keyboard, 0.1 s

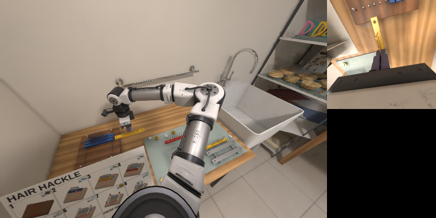R -197 493 388, 0 100 0, -35 0 94, 2. Base. Camera 1418, 0 66 75, 100 0 0

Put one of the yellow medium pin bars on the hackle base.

> a27 s4 x2
